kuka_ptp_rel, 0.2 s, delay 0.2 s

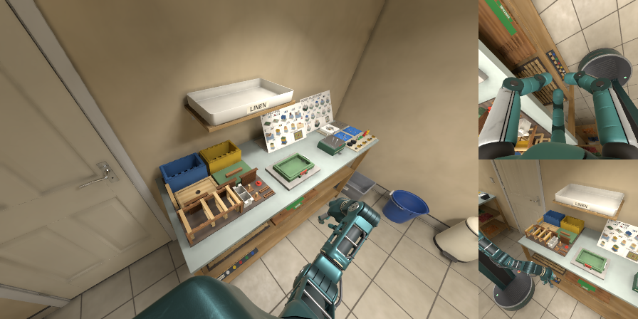R joints -7 33 81 23 -75 161, 601 126 950, -1 16 -99, -86 -50 -7, 23, tips 0 -20 152, 17 10 152, -17 10 152. Torso joints 735. Base. Head 55 42. Camera 78 69 1637, 43 61 -67, 82 -57 0

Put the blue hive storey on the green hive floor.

PTP_REL {A1 -0.01, A2 -0.07, A3 -0.04, A4 0.01, A5 0.11, A6 -0.04}
GRIP(23.4)
SET_torso({t1 -18.7})
